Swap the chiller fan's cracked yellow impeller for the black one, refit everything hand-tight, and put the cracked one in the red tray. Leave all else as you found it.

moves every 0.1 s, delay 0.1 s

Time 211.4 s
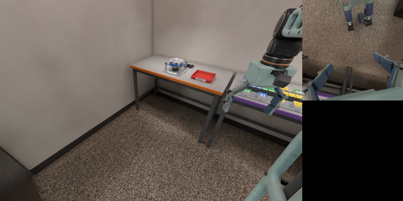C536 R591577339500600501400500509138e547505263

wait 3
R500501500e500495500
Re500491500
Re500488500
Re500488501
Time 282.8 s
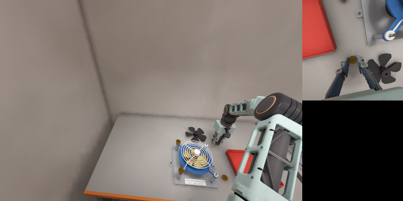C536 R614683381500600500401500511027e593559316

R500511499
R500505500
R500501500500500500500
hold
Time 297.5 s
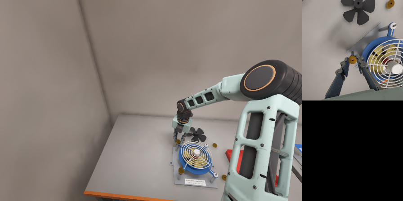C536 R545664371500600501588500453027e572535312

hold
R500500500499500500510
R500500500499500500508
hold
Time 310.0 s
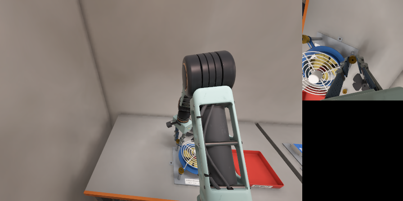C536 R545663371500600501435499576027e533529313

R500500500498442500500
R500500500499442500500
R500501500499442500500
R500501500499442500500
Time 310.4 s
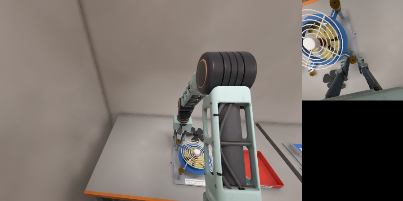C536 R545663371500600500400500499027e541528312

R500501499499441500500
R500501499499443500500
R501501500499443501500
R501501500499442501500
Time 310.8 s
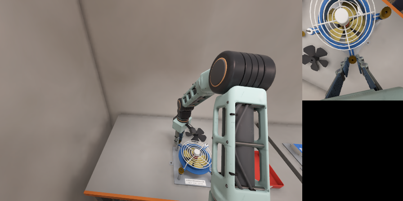C536 R545663371500600500436500423027e550528312

R501501500499441500500
R501501500499443500500
R501501500499442501500
R501501500499442501500
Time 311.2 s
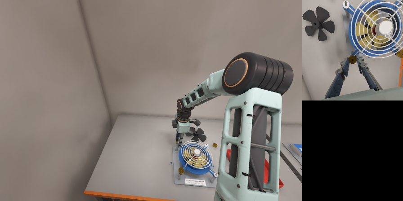C536 R545663371500600500519500402027e559530312

R501501500499442500500
R500499500499442500500
R500497500499442500500
R500496500500455500500
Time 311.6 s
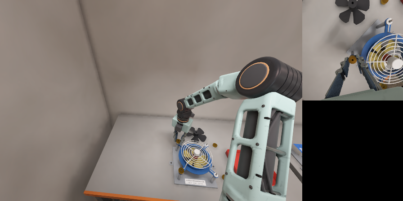C536 R545663371500600500587500451027e568533311

R500496500500478500500
hold
hold
R500500500500500500500
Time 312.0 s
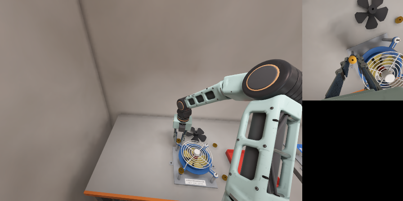C536 R545662371500600500598500479027e572534311

hold
hold
R500489501500517500500
R500479504500535500500
R501480513500547500500
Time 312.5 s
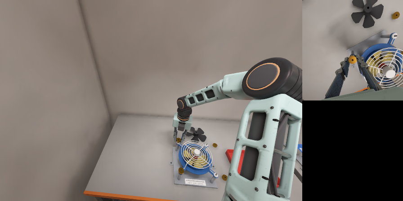C536 R545659371500600500593500463027e571533310

R502490523500554500500
R502504531500557500500
R502516532500557499500
R502526529501557499500
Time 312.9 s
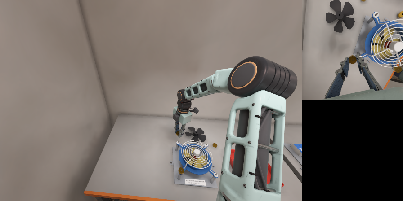C536 R546657382500600499537499407027e564533313

R502531524501558499500
R501535516501558499500
R501536510501558499500
R501534504501558499500
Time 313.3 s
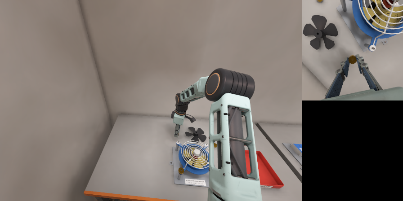C536 R546671391500600499453499412027e555543324

R501529501501557499500
R500525500501552500500
R500521500501542500500
R500516500500525500500
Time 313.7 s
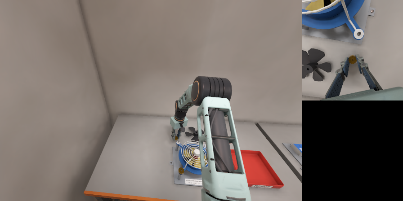C536 R546683392500600500404500473027e547550330

R500510500
R500505499
hold
R500501500
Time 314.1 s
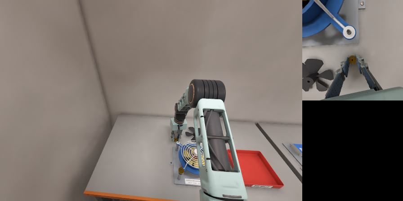C536 R546687392500600500401500486027e545553332

R500501500500500499500
hold
R500501500500500500500
R500501500500500501515
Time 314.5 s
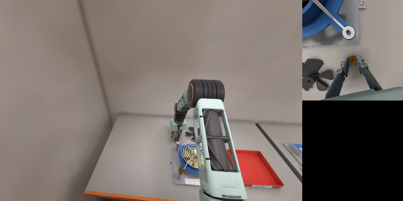C536 R546687392500600500401500487027e545553332

R500501500500500500500
hold
R500500500
R501497500500501500500
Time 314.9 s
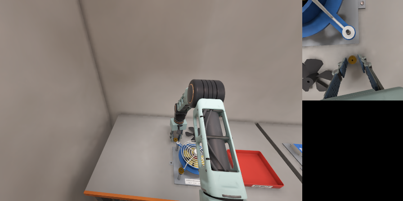C536 R546687392500600500401500487042e545553332

R501485500500510500500
R500471500500521500495
R499458500500536500500
R500452498500549500500
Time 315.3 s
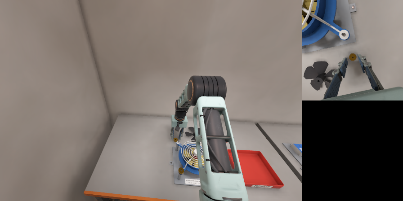C536 R546679392500600500400500509038e543549329

R499449490500555500500
R498452480500555500500
R497462466500556500500
R496475455499556500500
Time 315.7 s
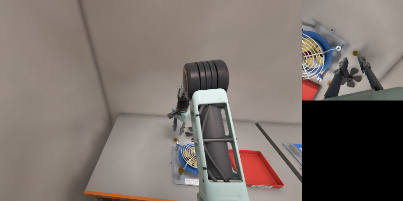C536 R546658386500600501438499578037e535535319

R496485448499555500500
R495489445499556499500
R495491444499556499500
R495492446499555500500
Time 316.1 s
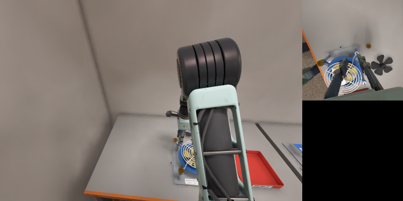C536 R544651363500600501517499598037e527522303

R496492446499555500500
R496493445499555500500
R495501448499554499500
R496510454499555499500
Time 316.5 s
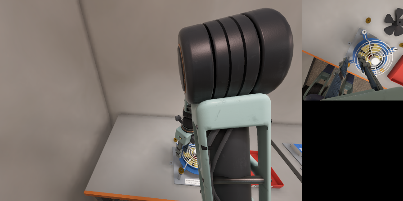C536 R543648339500600501584500554037e524513286

R497519469499556500500
R499525483499554500500
R500524494499545500500e475515523
R500517499499533500500e472516519
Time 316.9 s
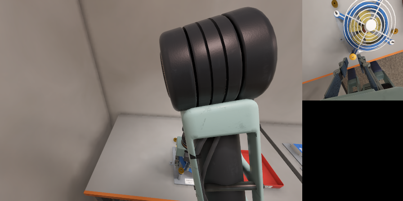C536 R542657327500600500597500476037e519513283

R500508500500518500500e481511510
hold
hold
hold
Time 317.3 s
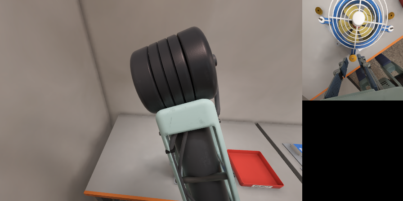C536 R542660327500600500589500454037e511518288

R500506500
R500511499
R500511500
R500507500500500500483
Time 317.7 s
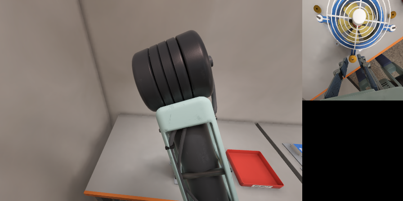C536 R542663327500600500589500455037e511519290

R500504500
R500501500
hold
hold
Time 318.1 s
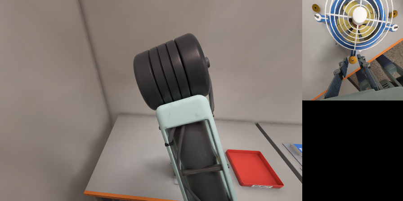C536 R542664327500600500589500455032e511520293

hold
hold
R500500500500500500492
R500500500500496500500
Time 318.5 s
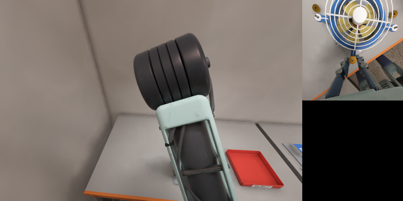C536 R542664327500600500589500455027e511520293

R500500500500475500500
R500500500500452500500
R500500500500442500500
R500500499500440500500
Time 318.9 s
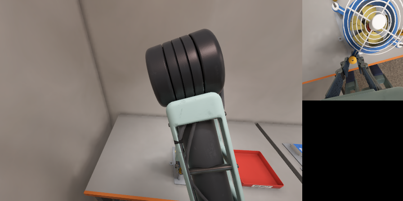C536 R542664327500600500600500500027e515518293

R500500500499440500500
R500500500499440500500
R501500500500441501500
R501500500500441501500
